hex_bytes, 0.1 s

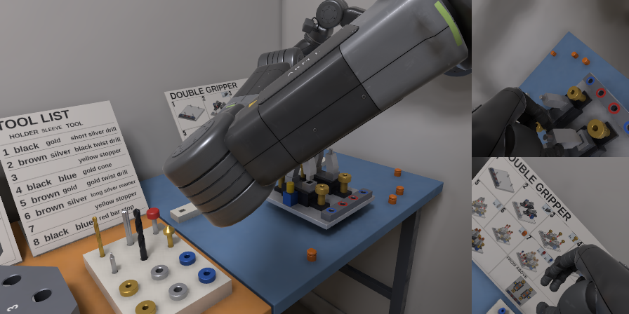R 155 173 997, 0 100 1, -80 0 60, 20, tips 15 29 124, 24 64 126, 6 65 125, -10 41 66, -21 39 59. L 147 269 701, -11 98 14, -77 0 -63, 7, tips 15 -30 124, 16 -60 126, 7 -46 63, -10 -42 56, -22 -42 51. Base. Camera 425, -2 36 93, 100 4 0

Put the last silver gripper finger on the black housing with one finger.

800800800800800800C918008008008008008008008008008008008008008008007FD7FE8177F58147F4FFF800800800800800800800800800800800800800800800800800800
